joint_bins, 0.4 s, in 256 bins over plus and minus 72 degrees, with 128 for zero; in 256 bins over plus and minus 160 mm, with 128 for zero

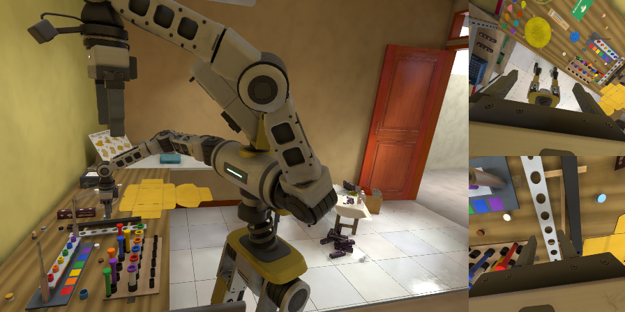R joints 77 80 -104 69 98 -65 1, 364 -590 97, -1 0 -100, -24 -97 0, 42. L joints 150 0 -137 44 -21 111 -149, 440 77 611, 0 0 -100, 0 -100 0, 110. Torso joints 463. Base. Camera 517 573 693, -55 -79 -27, -83 56 7

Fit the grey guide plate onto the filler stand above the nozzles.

117 121 125 119 136 140 124 98 128 128 128 128 128 128 128 255 128 128 128 128
